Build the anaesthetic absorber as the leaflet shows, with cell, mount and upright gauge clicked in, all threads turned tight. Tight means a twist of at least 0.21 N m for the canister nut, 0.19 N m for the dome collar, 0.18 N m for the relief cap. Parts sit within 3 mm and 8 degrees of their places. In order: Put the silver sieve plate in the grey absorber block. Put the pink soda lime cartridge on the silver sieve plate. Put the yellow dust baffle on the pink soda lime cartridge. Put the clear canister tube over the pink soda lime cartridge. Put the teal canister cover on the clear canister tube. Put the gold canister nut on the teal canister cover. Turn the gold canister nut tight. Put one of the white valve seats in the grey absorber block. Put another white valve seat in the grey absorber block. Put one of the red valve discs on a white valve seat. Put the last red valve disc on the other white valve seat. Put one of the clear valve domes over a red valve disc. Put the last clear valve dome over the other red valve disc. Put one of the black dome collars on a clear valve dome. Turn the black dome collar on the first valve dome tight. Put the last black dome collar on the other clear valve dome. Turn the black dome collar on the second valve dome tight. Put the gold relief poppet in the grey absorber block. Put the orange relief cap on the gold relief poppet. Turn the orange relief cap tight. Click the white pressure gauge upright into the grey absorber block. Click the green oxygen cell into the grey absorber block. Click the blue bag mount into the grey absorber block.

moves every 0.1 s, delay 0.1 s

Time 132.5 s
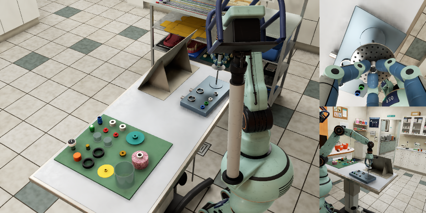C540 R587755653500600499578500437010t500488647i512507647m489507646e598662572

R500500500501500500500t500511495i486490491m512493493
R500500500
hold
hold
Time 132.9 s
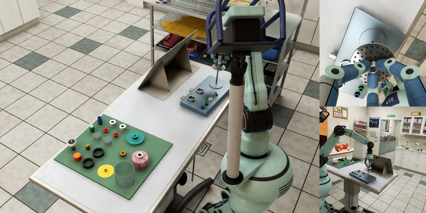C540 R588755653500600500578500437010t500488647i512507647m489507646e598662572

R500502501
R499504502
R499505503
R499504502
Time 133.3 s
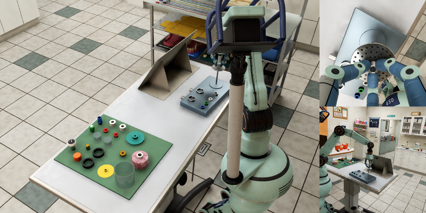C540 R587756654500600500578500437010t500488647i512507647m489507646e598662572

R499503501
R499503500
R500503500
R500503500
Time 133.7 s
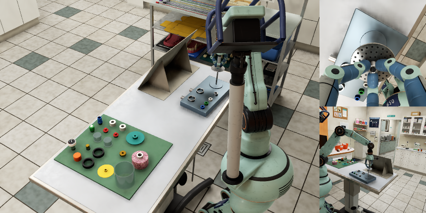C540 R587758654500600500578500437010t500488647i512507647m489507646e598663573

R500504500
R500500500
hold
hold
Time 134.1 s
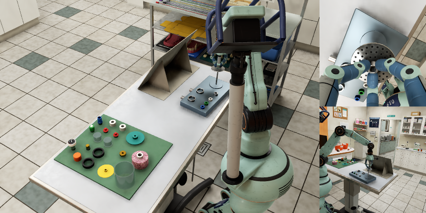C540 R587758654500600500578500437010t500487647i512506647m489506645e598663574

hold
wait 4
R500501500
hold
hold
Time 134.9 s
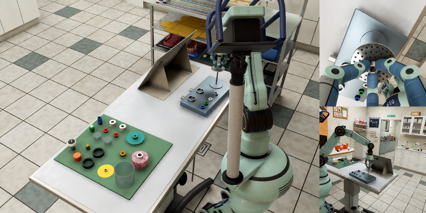C540 R587758654500600500578500437010t500487647i512506647m489506645e598663574

Rt501512494i485491491m511494494
hold
R501500500
hold
R500499500
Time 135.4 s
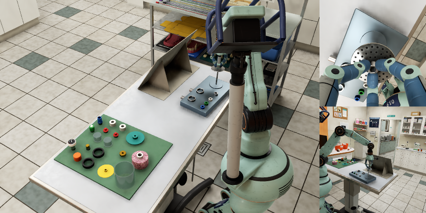C540 R587758654500600500578500437010t500487647i512506647m489506645e598663574

R499498499
hold
R499500500
R499501500
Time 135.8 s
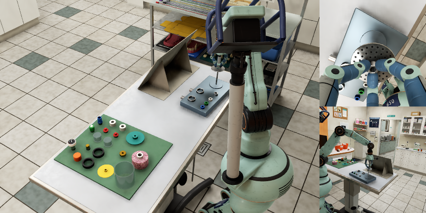C540 R587757654500600500578500437010t500487647i512506647m489506646e598663573

R500501500
R500501500
R500502500
R500502500
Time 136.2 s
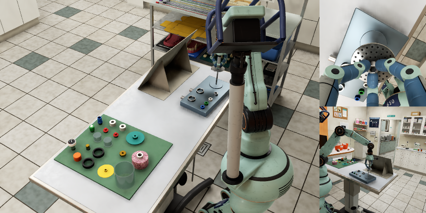C540 R587758654500600500578500437010t500487647i512506647m489506646e598663573

R500502500
hold
R499502501
hold
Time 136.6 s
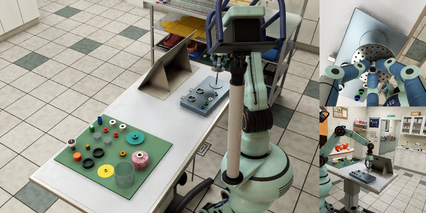C540 R587759654500600500578500437010t500488647i512507647m489507646e598663574

R500502500
hold
R500502500499500499500t501512494m510493495
hold
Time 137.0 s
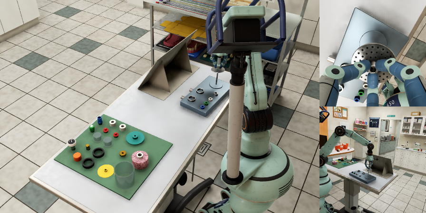C540 R587759654500600500578500437010t500488647i512507647m489507646e597663574

hold
R500501500
hold
R500502500
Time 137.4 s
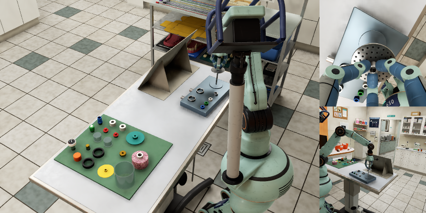C540 R587760654501600499578499437010t500488647i511507647m488507646e597664574

hold
R499501500t501512494m512494494
R499502500
R500502500
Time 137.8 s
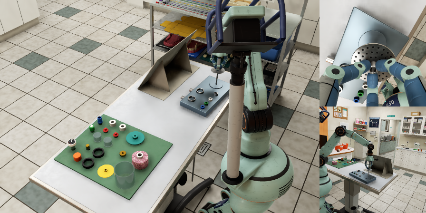C540 R587760654501600499578499437010t500488647i511507647m488507646e597664575

hold
R500501500
R500502500
hold
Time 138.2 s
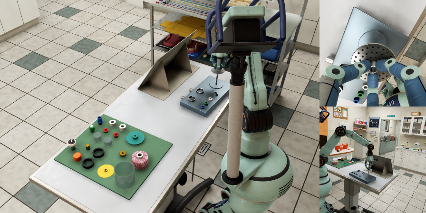C540 R587761654501600499578499437010t500488647i511507647m488507646e597664575

R500501500
R500501500
R500502500
hold
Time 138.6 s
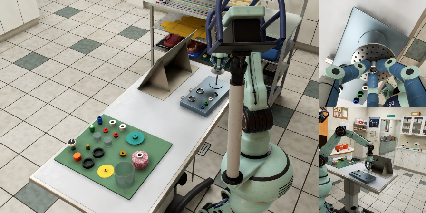C540 R587762654501600499578499437010t500488647i511507647m488507646e597664575

R500501500
R500501500
R500502500
hold
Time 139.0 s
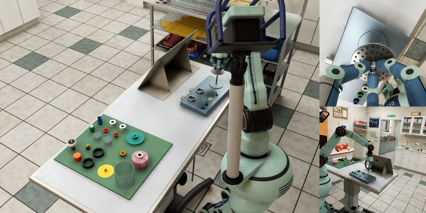C540 R587762654501600499578499437010t500488647i511507647m488507646e597664575

R500501500
R500501500
R500502500
Rt501511494m512493493
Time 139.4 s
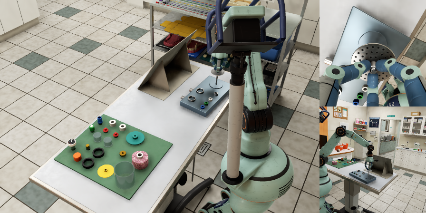C540 R587763654501600499578499437010t500488647i511507647m488507646e597664575

R500501500
R500501500
R500502500
R500502500
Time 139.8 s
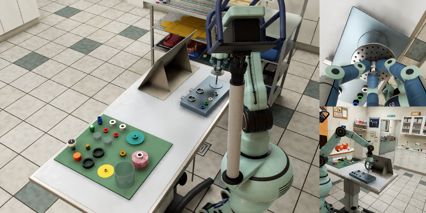C540 R587764654501600499578499437010t500488647i511507647m488507646e597665576

hold
R500501500
R500502500
hold
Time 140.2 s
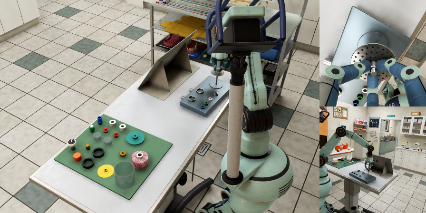C540 R587764654501600499578499437010t500488647i511507647m488507646e597665576

R500501500
R500502500
hold
R500501500
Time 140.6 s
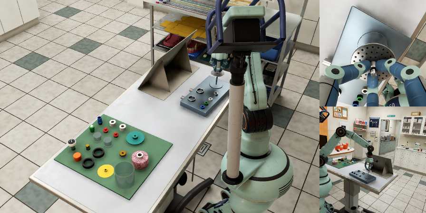C540 R587765654501600499578499437010t500488647i511507647m488507646e597665576

R500501500
R500502500
R500502500
hold
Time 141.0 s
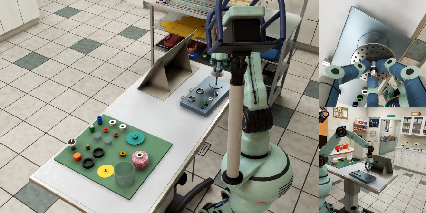C540 R587766654501600499578499437010t500488647i511507647m488507646e597665576

R500501500
R500502500
hold
R500501500t501511494i487489491m512494493
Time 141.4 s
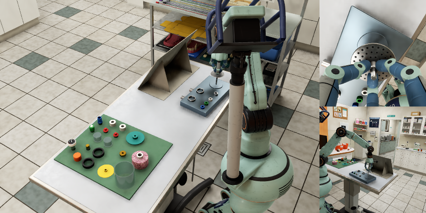C540 R587767654501600499578499437010t500488647i511507647m488507646e597665577

R500502500
hold
R500501500t501511494
R500501500t501511495
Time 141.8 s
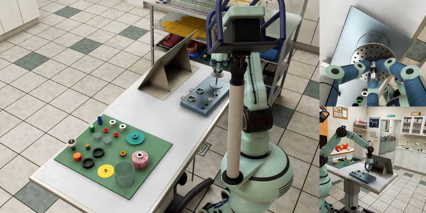C540 R587767654501600499578499437010t500488646i512507647m489507646e597665577

R500502500
hold
R499501501
R500501500t501511494i485490491
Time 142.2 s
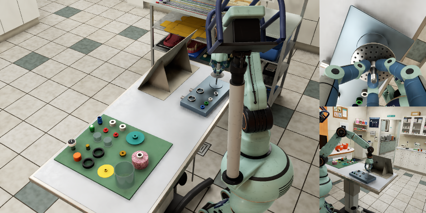C540 R587768654501600499578499437010t500488647i512506647m489507646e597666577

R500502500t501511494
Rt501511494
R500501500t501511495
R500501500t501511495i485490491
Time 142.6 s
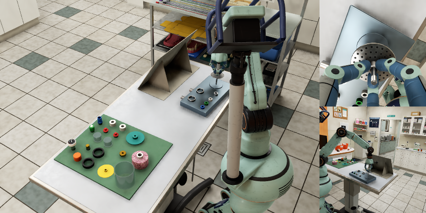C540 R587769654501600499577499437010t500488646i512507647m489507646e597666577

R500502500t501511495
Rt501511494i485491491
R500501501t501511494
R500501500t501511494
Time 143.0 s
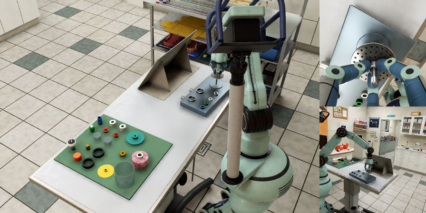C540 R587769654501600499577499437010t500488647i512507647m489507646e597666578

R500502500t501511495m511493494
Rt501511495
R500501500t501511495
R500501500t501511494
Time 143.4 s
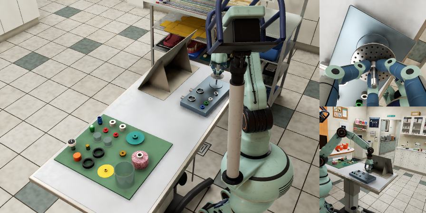C540 R587770654501600499577499437010t500488647i512507647m488507646e597666578

R500502500t501511494
Rt502511494
R500501500t502511495
R500501500t502511495
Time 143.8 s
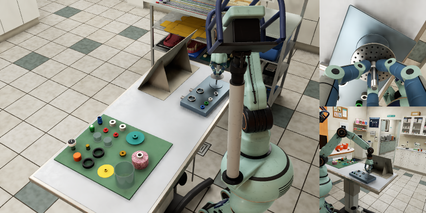C540 R587771654501600499577499437010t500488646i512507647m488507646e597666578

Rt502511495
Rt502511494
Rt502511494
Rt502511494
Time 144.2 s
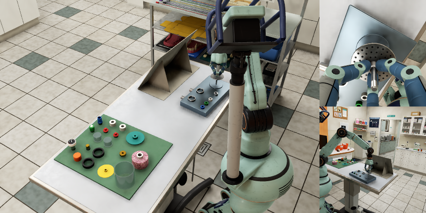C540 R587771654501600499577499437010t500488647i512507647m488507646e597666578

R500506500t502511495
R500515500t502510495
R500523500t502510495
R500526500t502511494
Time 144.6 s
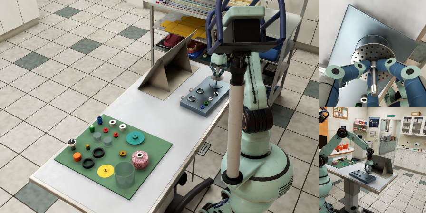C540 R587774654501600499577499437010t500488647i512507647m488507646e596667580

R500523500t502511495
R500516500t502511495
R500509499t502510495
Rt502511494
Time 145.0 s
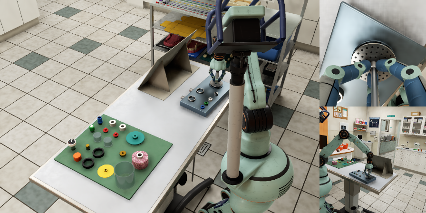C540 R587784654501600499577499437010t500488647i512507647m488507646e596671583

Rt502511494m512494493
Rt502511494
Rt501510495i486490492m511494494
Rt501505498i493495497m505497498
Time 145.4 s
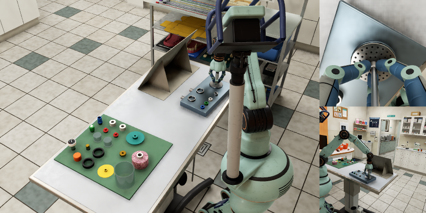C540 R587785654501600499577499437010t500488647i512507647m489507646e596671584

Rt500499500i500501500m499500500
Rt500498500i502501500m498501500
R500500500500499500500t500496500i503502500m496502500
R500492500t500488499i510505499m490506500
